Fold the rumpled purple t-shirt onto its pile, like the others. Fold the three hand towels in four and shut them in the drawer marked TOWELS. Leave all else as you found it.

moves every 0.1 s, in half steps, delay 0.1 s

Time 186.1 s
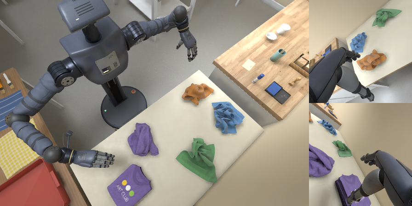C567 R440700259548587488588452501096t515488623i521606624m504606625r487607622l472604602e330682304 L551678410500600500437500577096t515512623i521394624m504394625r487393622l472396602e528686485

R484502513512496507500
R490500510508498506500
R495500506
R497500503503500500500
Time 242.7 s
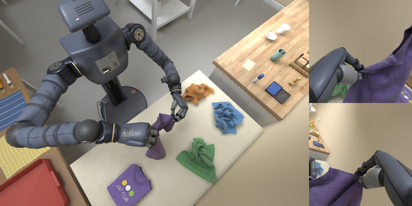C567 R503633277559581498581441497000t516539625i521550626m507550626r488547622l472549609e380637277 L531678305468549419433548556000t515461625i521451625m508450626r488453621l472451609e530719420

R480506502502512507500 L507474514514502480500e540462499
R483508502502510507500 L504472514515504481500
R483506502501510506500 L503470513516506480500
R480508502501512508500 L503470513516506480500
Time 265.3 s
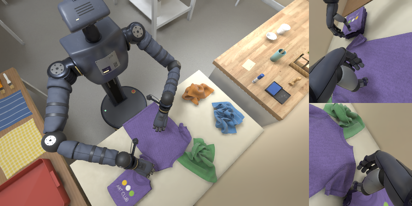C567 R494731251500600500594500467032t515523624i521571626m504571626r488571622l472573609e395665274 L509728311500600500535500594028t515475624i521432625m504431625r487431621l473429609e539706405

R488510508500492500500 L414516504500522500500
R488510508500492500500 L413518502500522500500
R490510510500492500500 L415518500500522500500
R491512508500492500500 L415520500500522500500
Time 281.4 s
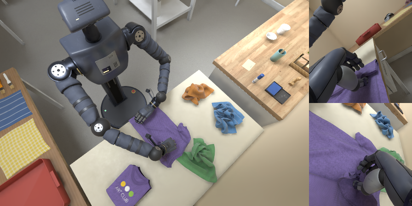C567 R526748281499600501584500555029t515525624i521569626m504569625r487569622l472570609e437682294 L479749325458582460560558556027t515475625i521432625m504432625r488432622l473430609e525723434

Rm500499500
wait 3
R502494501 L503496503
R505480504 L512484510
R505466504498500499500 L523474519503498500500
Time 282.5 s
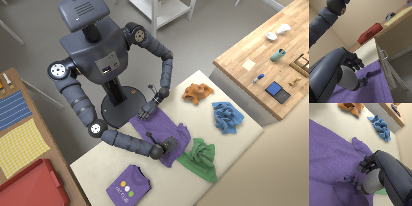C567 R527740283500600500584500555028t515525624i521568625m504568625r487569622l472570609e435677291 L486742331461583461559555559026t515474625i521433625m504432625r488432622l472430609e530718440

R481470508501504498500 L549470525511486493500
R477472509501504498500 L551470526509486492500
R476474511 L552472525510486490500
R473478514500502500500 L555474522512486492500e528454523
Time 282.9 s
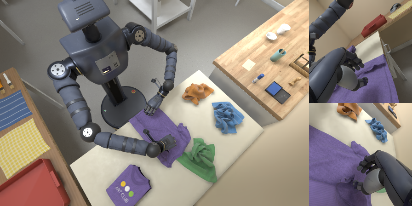C567 R524733284501600500585499552028t515525624i521568625m504568625r487569622l472570609e428674285 L497735337469588464555547569026t515474625i521433625m504432625r488432622l472430609e537709447

R470480514500504500500 L556478517512486492500e525456520
R467482515500504500500 L558482514510486490500
R465484515502504501500 L560486512512484492500
R463486516 L561488508514482493500
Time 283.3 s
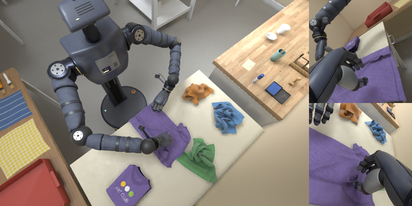C567 R517728287501600500587499550028t515525624i521568625m504568625r487569622l472570609e419672281 L510731341479593469550537578026t515474625i521433625m504432625r488432622l472430609e542700452

R464488519500502500500 L563490502514480493500
R462490521500502500500e463484485 L563492495514482493500
R462492521e459484487 L563494489512484495500
R462492521500502500500e465488489 L562494484512484495500
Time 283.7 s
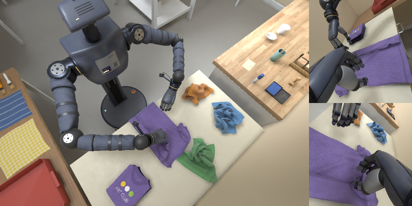C567 R509726292501600500588500548028t515525624i521568625m504568625r487569622l472570609e411669277 L523729342488596476540527588026t515474625i521433625m504432625r488432622l472430609e545695453

R462494521e464492491 L560496480511484496500
R461494520502502501500e465492492 L559496476511484496500
R459496521e467492493 L558496473511484496500
R462496521 L557496472509484495500
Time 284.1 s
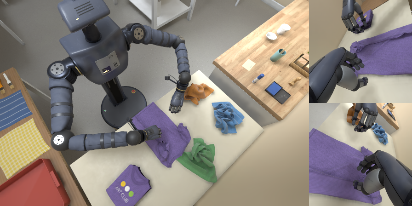C567 R501724296501600500588500547028t515525624i521568625m504568625r487569622l472570609e402667275 L537728338493598484530518594026t515474625i521433625m504432625r488432622l472430609e547694447

R466498519500502500500 L550498474509486495500
R470498517 L543500476508490496500
R476498514 L534500481505492497500
R484500510 L521500486504494498500
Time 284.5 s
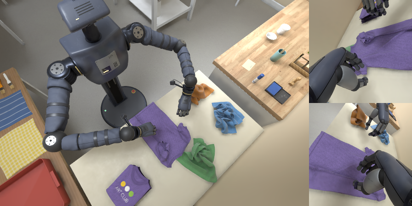C567 R493724300501600500589500546028t515525624i521568625m504568625r487569622l472570609e395666274 L548727333497599490521510597026t515474625i521433625m504432625r488432622l472430609e549694438

L509500495
L503498500
hold
hold
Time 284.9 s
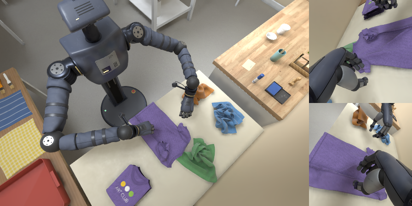C567 R491724301500600500589500546028t515525624i521568625m504568625r487569622l472570609e394666274 L551727331498600492518508598026t515474625i521433625m504432625r488432622l472430609e549694436

R498500519500498500500 L510500485501504498500
R497502542500496500500 L521500468503508497500
R499504561500494500500 L531502453504512498500
R500506572500494500500 L536504444504516498500
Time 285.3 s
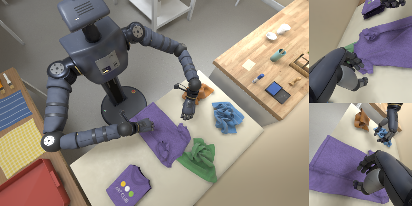C567 R491724307500600500588500548028t515525624i521568625m504568625r487569622l472570609e394666274 L554727327499600493522507597026t515474625i521433625m504432625r488432622l472430609e549695431

R504508578500492500500e533500504 L534506443505516497500
R509510577500492500500e542502506 L532508448505516497500
R516514575500492500500e548506508 L527508455505516497500
R525516574502492501500e555512512 L521510458505516497500
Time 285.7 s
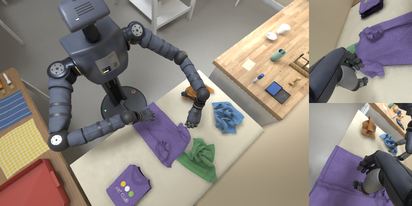C567 R492726324500600499585500553028t515525624i521568625m504568625r487569622l472570609e401666275 L562729315499600498534502594026t515474625i521433625m504432625r488432622l472430609e549693414

R531522569e560514515 L515514463504512498500
R535528565500496500500 L511518468501508498500
R539532560 L509522474498506499500
R540534559501498498500 L505524478
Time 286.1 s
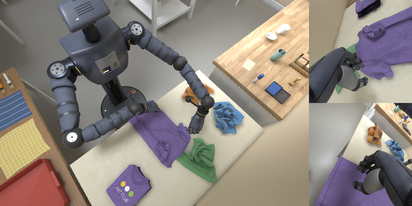C567 R499731339500600500583500556028t515525624i521568625m504568625r487569622l472570609e414669278 L565732308500600500542500591026t515474625i521433625m504432625r488432622l472430609e547690401

R538534552501498498500 L502524481500504500500
R534532541 L500522487
R528526528500498500500 L498518490500504500500
R520520519 L497514495
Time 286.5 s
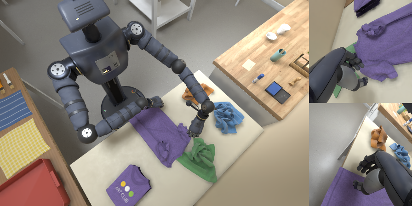C567 R507739349500600500582500557028t515525624i521568625m504568625r487569622l472570609e426675285 L565738304500600500545500590026t515474625i521433625m504432625r488432622l472430609e544690395

R511510512
hold
L500500500
hold
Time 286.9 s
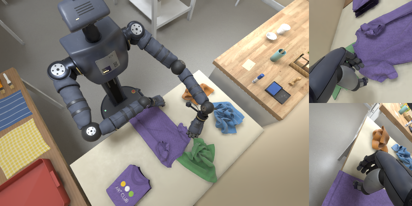C567 R510741351500600500582500558028t515525624i521568625m504568625r487569622l472570609e429677287 L565739304500600500545500589026t515474625i521433625m504432625r488432622l472430609e543691393

hold
R500504500 L500506500
R498510499498498499500 L502514501500502500500
R497514500 L502520501
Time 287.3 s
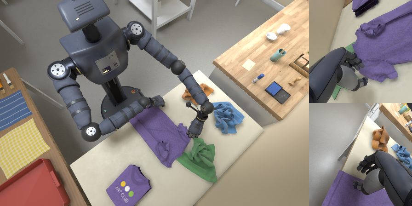C567 R509742351500600500581500558028t515525624i521568625m504568625r487569622l472570609e429678287 L565740304500600500546500589026t515474625i521433625m504432625r488432622l472430609e543691393

R498518499500498500500 L501522498500502500500
R498520499500496500500e502504501 L501524498
R497522500e502504501 L501526498500504500500
R499522502500498500500 L502526501
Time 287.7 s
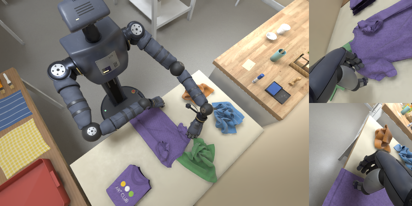C567 R509745350500600500580500560028t515525624i521568625m504568625r487569622l472570609e429679287 L566745303500600500547500588026t515474625i521433625m504432625r488432622l472430609e542692392

R500522500500498500500 L500524500
R500522500 L500524500
R500522500 L500520500
R500518500 L500516500
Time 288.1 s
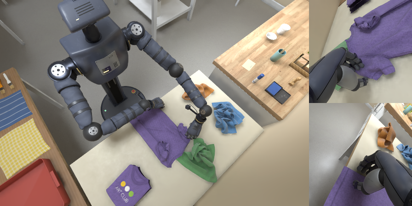C567 R509750351500600500580500561028t515525624i521568625m504568625r487569622l472570609e429681288 L566750303500600500548500588026t515474625i521433625m504432625r488432622l472430609e540693390

R500512500 L500512500
hold
hold
Lm499500500
hold
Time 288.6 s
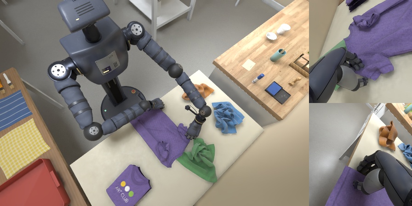C567 R509752351500600500580500561028t515526624i521568625m504568625r487569622l472570609e429683289 L566752303500600500548500588026t515474625i521433625m504432625r488432622l472430609e539694389

hold
R500502500 L500502500
L500504500
R500504500 L500504500i500499500
L500506500
hold
R500504500 Lm501500501
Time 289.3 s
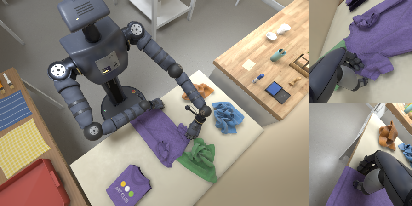C567 R509753351500600500580500560027t515526624i521568625m504568625r487569622l472570609e429683289 L566753303500600499548501588026t515474625i521433625m504433625r488432622l472430609e539694388

Rt501499500 L500506500501500498500
Rt501499501
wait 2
Li501498501m500498501
hold
